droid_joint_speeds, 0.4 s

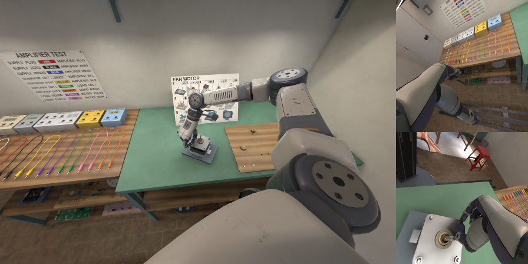R joints 93 58 -114 95 124 -61 -79, 470 -263 84, -3 -10 -99, -21 97 -9, 0, tips 17 35 106, 19 56 108, 7 45 63, -10 42 57, -22 41 52. L joints 93 97 -54 127 94 -89 31, 380 400 386, 0 0 -100, -100 0 0, 96, tips 15 12 123, 21 -106 124, 4 -106 125, -13 -107 122, -28 -104 102. Torso joints 703. Base. Camera 114 -47 614, 55 -40 -73, -59 -81 0

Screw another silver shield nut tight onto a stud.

[-0.02, -0.52, 0.00, -0.45, 0.05, -1.01, -1.38, 0.97, 0.001, 0.000, 0.001, -0.001, 0.010, 0.000, 0.000, 0.000, 0.005, -0.001, -0.003, 0.007, 0.000, 0.000, 0.000, 0.01, -0.02, 0.02, -0.02, 0.01, -0.03, 0.00, 0.00, 0.000, 0.000, 0.000, 0.000, 0.000, 0.000, 0.000, 0.000, 0.000, 0.000, 0.000, 0.000, 0.000, 0.000, 0.000, -0.010, 0.000, 0.000, 0.000]
